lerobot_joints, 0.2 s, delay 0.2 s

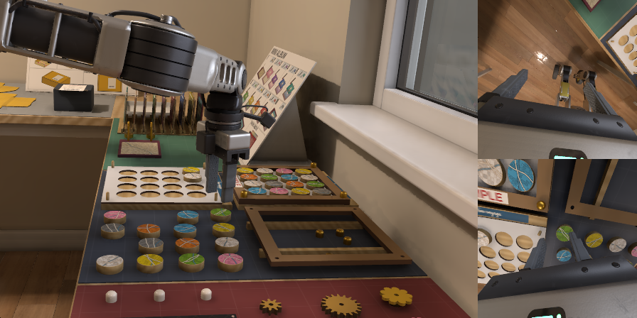R joints 78 48 -91 86 -97 79 45, 492 -266 49, 0 1 -100, -9 -100 -1, 45. L joints -25 126 38 128 -60 76 -127, 324 240 249, 0 0 -100, 0 -100 0, 110. Torso joints 365. Base. Camera -91 -1027 384, 61 74 -27, 78 -62 7
{"right_j1.pos": 77.9, "right_j2.pos": 47.9, "right_j3.pos": -90.8, "right_j4.pos": 86.3, "right_j5.pos": -97.5, "right_j6.pos": 79.4, "right_j7.pos": 44.5, "right_grip.pos": 41, "left_j1.pos": -25.1, "left_j2.pos": 125.9, "left_j3.pos": 37.6, "left_j4.pos": 127.9, "left_j5.pos": -59.9, "left_j6.pos": 76.2, "left_j7.pos": -126.5, "left_grip.pos": 100, "t1.pos": 365.0, "forward.pos": 0.0, "left.pos": 0.0, "turn_left.pos": 0.0}

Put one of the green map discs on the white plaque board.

{"right_j1.pos": 76.1, "right_j2.pos": 49.3, "right_j3.pos": -91.3, "right_j4.pos": 85.6, "right_j5.pos": -98.1, "right_j6.pos": 77.7, "right_j7.pos": 44.7, "right_grip.pos": 41, "left_j1.pos": -25.1, "left_j2.pos": 125.9, "left_j3.pos": 37.7, "left_j4.pos": 128.0, "left_j5.pos": -59.9, "left_j6.pos": 76.2, "left_j7.pos": -126.5, "left_grip.pos": 100, "t1.pos": 365.0, "forward.pos": -0.1, "left.pos": 0.1, "turn_left.pos": 0.0}
